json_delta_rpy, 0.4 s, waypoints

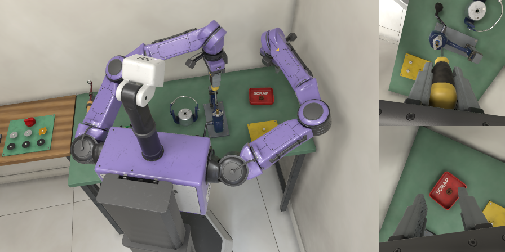R 599 -342 227, 36 -6 -93, -58 -80 -17, 48. L 401 -135 329, 0 0 -100, 88 48 0, 30. Base. Camera -450 -303 1281, 55 19 -82, 19 -98 -9

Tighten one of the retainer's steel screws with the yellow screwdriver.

{"right": {"position": {"x": -0.6, "y": 0.4, "z": -0.3}}, "left": {"position": {"x": -17.9, "y": 10.3, "z": -30.3}, "grip": 0.00}, "base": {"forward": -0.1, "left": 0.0, "turn_left": 0.0}}
